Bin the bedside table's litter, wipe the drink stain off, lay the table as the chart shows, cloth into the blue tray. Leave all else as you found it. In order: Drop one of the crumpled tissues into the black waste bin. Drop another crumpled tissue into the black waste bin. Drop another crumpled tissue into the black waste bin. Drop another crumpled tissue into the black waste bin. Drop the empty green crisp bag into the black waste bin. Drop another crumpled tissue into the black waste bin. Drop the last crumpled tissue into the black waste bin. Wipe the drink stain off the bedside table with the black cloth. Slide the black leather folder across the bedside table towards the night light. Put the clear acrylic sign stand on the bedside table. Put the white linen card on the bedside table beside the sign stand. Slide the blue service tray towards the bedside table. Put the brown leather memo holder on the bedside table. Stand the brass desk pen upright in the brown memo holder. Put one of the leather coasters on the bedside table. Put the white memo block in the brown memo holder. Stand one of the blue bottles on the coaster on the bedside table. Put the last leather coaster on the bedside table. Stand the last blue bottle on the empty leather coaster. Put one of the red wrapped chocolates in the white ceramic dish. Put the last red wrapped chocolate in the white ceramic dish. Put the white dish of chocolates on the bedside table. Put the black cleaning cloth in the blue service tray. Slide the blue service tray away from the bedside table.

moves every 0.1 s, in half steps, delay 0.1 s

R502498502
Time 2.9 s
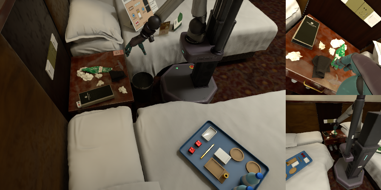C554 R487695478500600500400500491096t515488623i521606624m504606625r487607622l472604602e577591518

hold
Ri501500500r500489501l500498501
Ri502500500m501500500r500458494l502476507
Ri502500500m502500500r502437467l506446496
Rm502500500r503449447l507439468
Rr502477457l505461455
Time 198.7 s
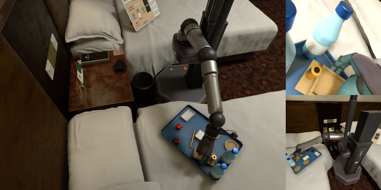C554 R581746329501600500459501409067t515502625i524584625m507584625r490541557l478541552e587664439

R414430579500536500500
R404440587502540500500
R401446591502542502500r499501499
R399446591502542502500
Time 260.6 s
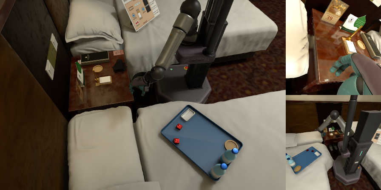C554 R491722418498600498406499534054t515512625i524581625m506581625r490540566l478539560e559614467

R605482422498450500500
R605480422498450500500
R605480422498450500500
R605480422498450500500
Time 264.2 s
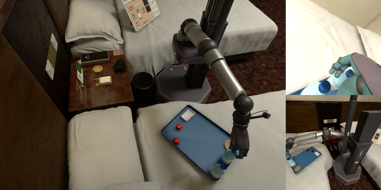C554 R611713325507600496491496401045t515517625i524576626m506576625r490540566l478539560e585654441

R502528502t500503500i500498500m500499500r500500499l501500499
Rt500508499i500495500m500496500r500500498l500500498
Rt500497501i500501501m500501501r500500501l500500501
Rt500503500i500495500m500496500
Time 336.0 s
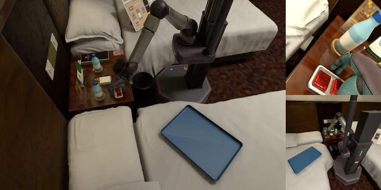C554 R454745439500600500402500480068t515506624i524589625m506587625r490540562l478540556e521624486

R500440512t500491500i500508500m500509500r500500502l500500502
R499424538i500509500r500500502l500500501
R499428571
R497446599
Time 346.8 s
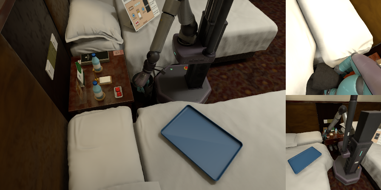C554 R501728426503600504435505424006t516531625i525552626m506552626r489543556l478542551e543604492

R619502411500472498500
R619502411500472498500
R619502411502472498500
R617502408502472498500
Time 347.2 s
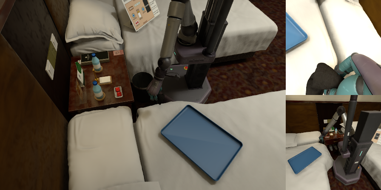C554 R520729411503600505448506415006t517531625i525552626m506552626r489543556l478542551e546605487

R615502408502474498500
R616502406500474498500
R614502404500476498500e498540445
R614502404500476498500e499546441
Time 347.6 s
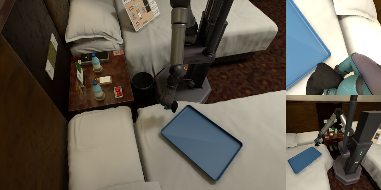C554 R539729396503600507461508408006t517531625i525552626m506552626r489543556l478542551e546610480

R612502403502478498500e500552437
R610502403502478500500i494480491e507556432
R611504401502480500500e512562429
R606512404500480500500
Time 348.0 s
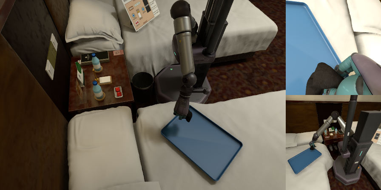C554 R558730379502600509473509404006t517531625i524553626m506551626r489543556l478542551e546618470

R601526409500480498500
R578552432500484498500i495479490
R551576455
R525584478t502539482
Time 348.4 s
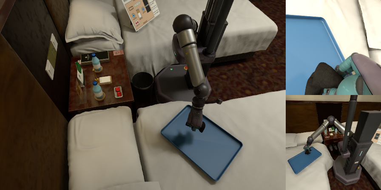C554 R573736365502599510484510402006t518531625i524553626m505551626r489543556l478542551e550629458

R510578492i494479491
R504554499
R502528502
hold
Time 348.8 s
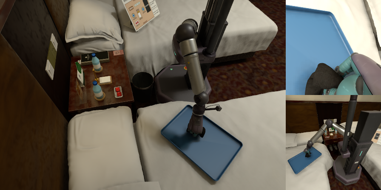C554 R575748363502599510484510402006t518531625i524552626m505551626r489543556l478542551e553637452

R500500502500498500500
hold
hold
hold
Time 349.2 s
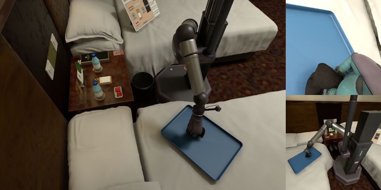C554 R575748363502599510485510402006t518531625i524552626m505551626r489543556l478542551e553638451

R502498502t502537484i494482492m499485491
Rt500522492i498495498m500498496r500499502l501499502
Rt497500498i500514501m501515499r500498506l501498506
Rt496488499i498520500m500520500r500498509
Rt497485500i499519499m500520500
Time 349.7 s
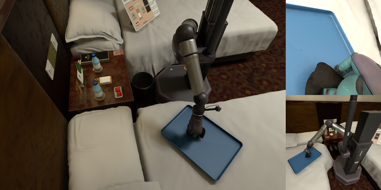C554 R575748363502599510485510402010t517532625i525556627m506557625r490542558l479540553e553638451

Rt499487500i498515497r500499505l500500502
Rt500496500i499505499m500504500r500500502l500500502
hold
R500494502t500493500i500506500m500507500
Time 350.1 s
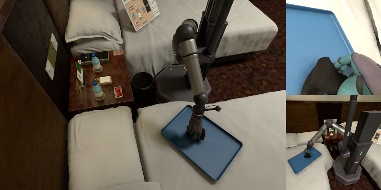C554 R575748363502599510485510402043t515518624i524576625m506576625r490540566l478539558e553638451

R500480502t500490500i500510500m500510500l501500501
R500466502
R500456500i500504500
R500452500
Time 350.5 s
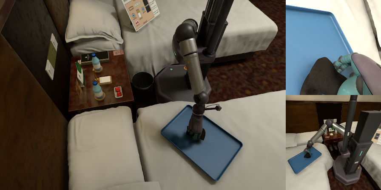C554 R575746364502599510485510402060t515510624i524584625m506584625r490541566l479539559e553637452

R500446502
R502442502e488480518
R502444502e491482515
R502456502e491488513
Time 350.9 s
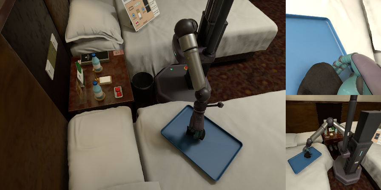C554 R575738363502599510485510402062t515508624i524585625m507585625r490541566l479539559e552633455

R500472502e497492506
Re498500500
hold
hold
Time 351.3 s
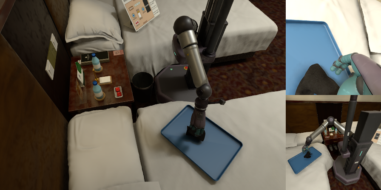C554 R575732364502599510485510402062t515508624i524585625m507585625r490541566l479539559e550630457

hold
hold
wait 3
R492502511500492502500t500510500i500490500m500490500
R482506521498482500500t500513500i500488500m500488500
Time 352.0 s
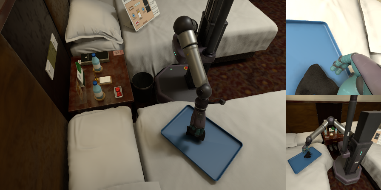C554 R575732363502599510485510402062t515508624i524585625m507585625r490541566l479539559e550631457

R469510535496470499500t500512500i500488500m500488500
R461512543494462499500t500502500i500499500m500498500
R458512549494458499500t501512498i499494499m500494498r500500498l500500499
R458514551494456499500t500503500i500496500m500497500r500499500l500499500
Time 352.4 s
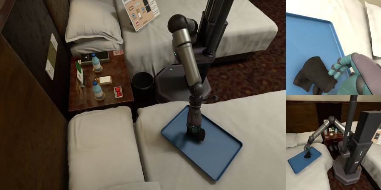C554 R570734369500600508502508400039t515520624i524574625m507573625r490541566l479539559e543630460

R456514551496454497500t500503500l500500501
R456516551496454497500t501508498i500496499m500495499r500500499l501500500
R456514551494454497500t500499500i500501500m500499500r500501500l500500501
R456514551494454499500i500501500
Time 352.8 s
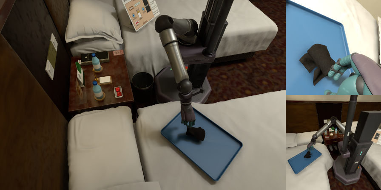C554 R563737377499600506527506404024t516529623i524567625m506567624r490540565l479539559e527635468

R456514551494452499500m500502501r500500501
R456514551494454499500t500498501e408596566
R456512549494454497500e418598566
R458512547494458497500e436590557
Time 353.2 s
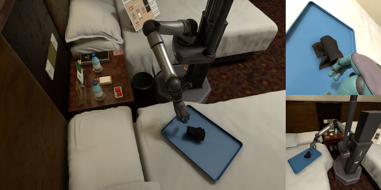C554 R555739385499600502552503414030t515524624i524569625m507569625r490540566l478539560e510648479

R466508538496464499500e454570548
R476508530496472499500e472552531
R486504518e484530519
R494502509
